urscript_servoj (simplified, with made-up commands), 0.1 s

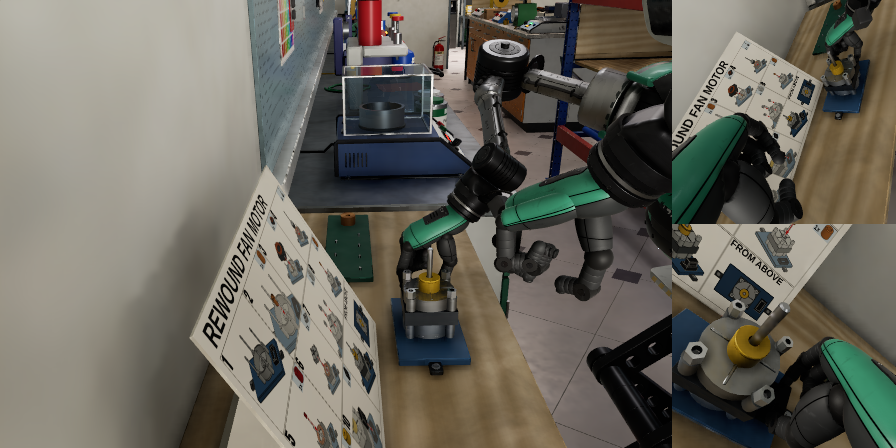R joints 117 41 -114 127 54 -71 96, 463 -65 901, 3 2 -100, 100 0 3, 16, tips 15 26 124, 14 70 125, 7 45 63, -10 43 56, -22 41 51. L joints 118 91 -80 122 113 -77 -10, 401 285 1091, 2 -1 -100, -71 71 -2, 8, tips 18 -30 106, 18 -64 108, 6 -43 74, -10 -40 66, -21 -39 59. Torso joints 211. Base. Camera 573 762 1363, 3 -92 -39, -100 -2 -3
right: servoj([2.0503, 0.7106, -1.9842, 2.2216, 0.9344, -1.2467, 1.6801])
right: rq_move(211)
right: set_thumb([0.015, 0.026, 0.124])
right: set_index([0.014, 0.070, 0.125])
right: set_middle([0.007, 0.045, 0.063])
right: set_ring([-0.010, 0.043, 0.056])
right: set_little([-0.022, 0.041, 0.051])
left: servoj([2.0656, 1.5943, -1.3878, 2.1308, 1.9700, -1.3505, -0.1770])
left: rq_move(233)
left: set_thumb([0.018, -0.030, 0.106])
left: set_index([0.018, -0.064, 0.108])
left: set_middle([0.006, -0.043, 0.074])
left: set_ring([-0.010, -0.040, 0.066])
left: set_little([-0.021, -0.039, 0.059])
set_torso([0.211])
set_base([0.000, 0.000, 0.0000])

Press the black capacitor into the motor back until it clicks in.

right: servoj([2.0667, 0.7079, -1.9883, 2.2234, 0.9491, -1.2469, 1.6811])
right: rq_move(251)
right: set_thumb([0.020, 0.065, 0.106])
right: set_index([0.022, 0.030, 0.107])
right: set_little([-0.022, 0.041, 0.052])
left: servoj([2.0692, 1.5914, -1.3842, 2.1283, 1.9719, -1.3549, -0.1747])
left: rq_move(232)
left: set_thumb([0.018, -0.031, 0.106])
left: set_index([0.017, -0.064, 0.108])
set_torso([0.209])
